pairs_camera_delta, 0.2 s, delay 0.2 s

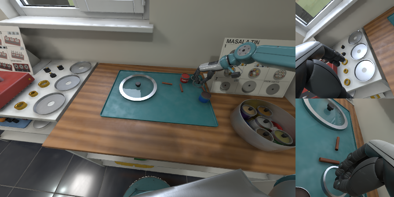R 294 -97 603, -3 61 79, -82 -46 33, 6, tips 15 36 125, 24 57 125, 6 58 125. L -465 -38 156, 0 64 77, 20 76 -62, 96, tips 15 12 123, 21 -106 124, 4 -106 125. Base. Head -11 50. Camera 494, 0 -64 -77

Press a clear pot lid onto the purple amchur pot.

R: position x=+30 y=+32 z=-57 rotation rx=-0.3 ry=+0.5 rz=+0.6 grip=-6 thumb thumb_x=+1 thumb_y=+13 thumb_z=-4 index index_x=-1 index_y=-6 index_z=-2 middle middle_x=+0 middle_y=-7 middle_z=-3 | L: position x=+0 y=+0 z=-1 rotation rx=+0.0 ry=-0.1 rz=+0.0 | base forward=+0 left=+0 turn_left=+0.0
